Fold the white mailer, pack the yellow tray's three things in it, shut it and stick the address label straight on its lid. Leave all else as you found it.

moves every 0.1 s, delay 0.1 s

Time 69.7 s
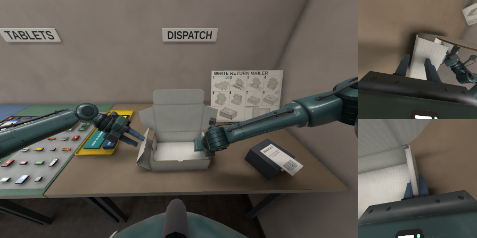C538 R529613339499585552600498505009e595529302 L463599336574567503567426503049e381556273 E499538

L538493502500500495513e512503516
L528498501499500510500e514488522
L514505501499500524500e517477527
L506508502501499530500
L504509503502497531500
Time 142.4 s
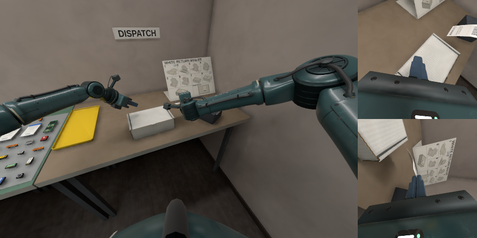C538 R502579384491540591481409538000e570522308 L442584388542567561582500443000e389543286 E499538

R444503485499503500500e448510501
R448503485e454509497
R458502487
R470501490
R484501494
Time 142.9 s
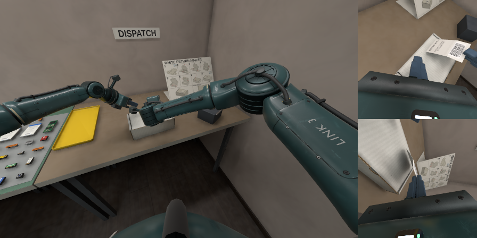C538 R472580376496541591482410540000e540527308 L442584388542567561582500443000e389543286 E499538

hold
hold
hold
R500500500
hold
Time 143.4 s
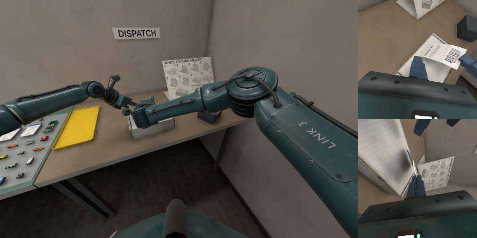C538 R470580375495541591482410540000e539528308 L442584388542567561582500443000e389543286 E499538

R500504500
R501512499
R501520497 L505502502
R502525495 L515505506e509497509
R502525495e502518502 L528509511
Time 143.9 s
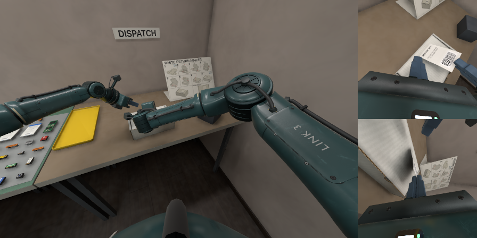C538 R470586374495541591482410540000e539531308 L444585388542567561582500443000e390543286 E499538

R502523496e504520502 L539512515
R502516497 L537518513
R501508498 L522524508
L509523503
L502519500
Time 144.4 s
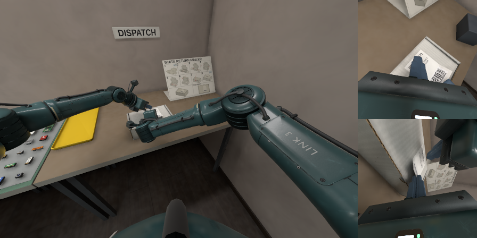C538 R471594372495541591482410539000e539538309 L459594394542567561582500443000e401544295 E499538

L501512500
hold
L499508499
hold
hold
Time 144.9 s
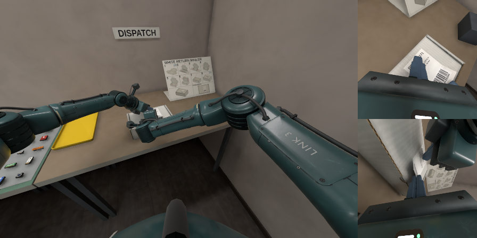C538 R471594373495541591482410539000e539538309 L460596395543566562582501443000e402547296 E499538

R500499500500500499513
R501497500
R502496498
R504496493500500500540
R510493486500500500540
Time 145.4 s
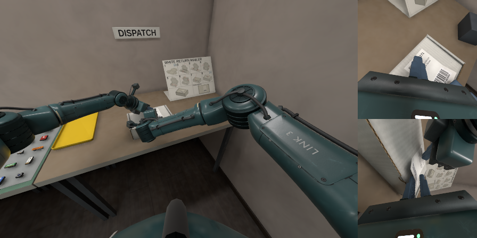C538 R471593371495541591481410539022e540536309 L460596395543566562582501443000e401547296 E499538

R518491484499500500540
R531488495499500500539
R543485510 L498508498
R549483517e545480500 L493508495
R550483517e543481497 L490509490
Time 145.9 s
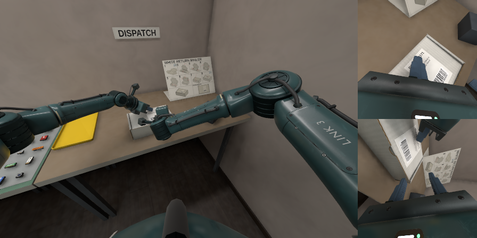C538 R490586371495541591481410540067e559528310 L458597394543566562582501443000e400547295 E499538

R547484517e542484494 L496509482
R544487516e538487492 L504509476
R535489513 L509510474
R525492509 L510509473
R512496505 L510509473
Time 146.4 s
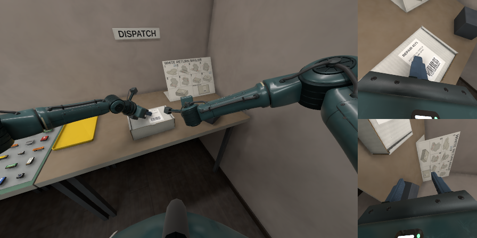C538 R510579378495541591481410540070e576523308 L460597384543566562582501443000e395545291 E499538

L510508475
L513508478
L516508484
L517507498e510500509
L515507511e517499514
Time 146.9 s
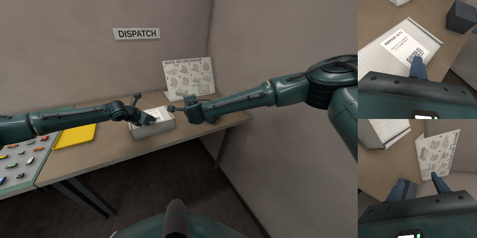C538 R512578379495541591481410540070e578522307 L470598375543566562582500442000e394545290 E499538

L504507520e515499512
L493507523
L488507524
L487507525
L487507525
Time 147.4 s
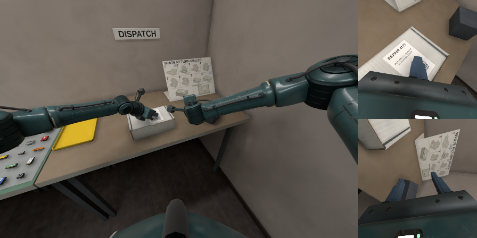C538 R512579379495541591481410540070e578522307 L468598386543566562582500442000e399545294 E499538

L488507524
L488508522
L489508520
L494508512
hold
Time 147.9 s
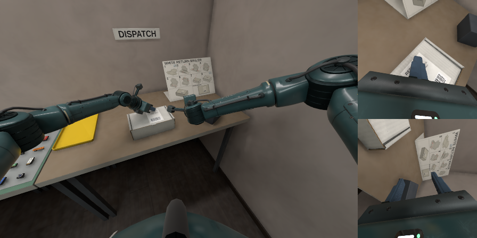C538 R512579379495541591481410540070e578522307 L462597398543566562582501443000e406549298 E499538

hold
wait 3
R500501502
hold
hold
hold
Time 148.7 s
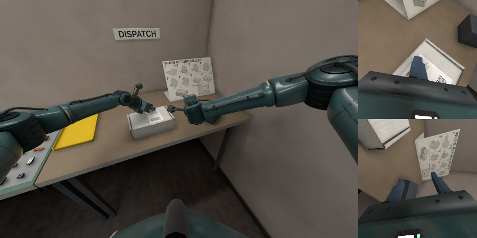C538 R512579379495541591481410540070e578522307 L462597398543566562582501443000e406549299 E499538

L498496499
L495483496498500501540e494486498
L485472485499500500540e478480487
L472472469500500500540e462482475
L463477460500500500540e456486465
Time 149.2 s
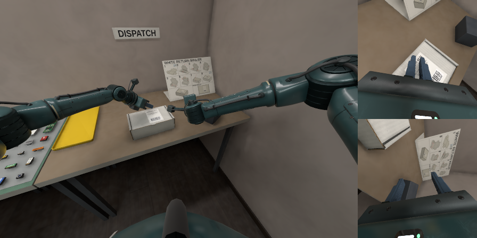C538 R512579379495541591481410540070e578522306 L456588391542567561582500443019e396542292 E499538

L460484456499501500540e456491458
L460486455500501500540e460493455
L462487457500500500533
L469490465
L478492476
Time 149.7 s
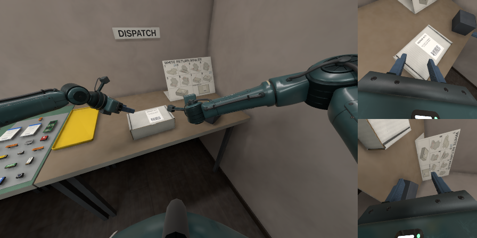C538 R512578379495541591481410540070e579522306 L436580368542567561582500443064e377538270 E499538

L489496488
L496499496
R500501500
hold
hold
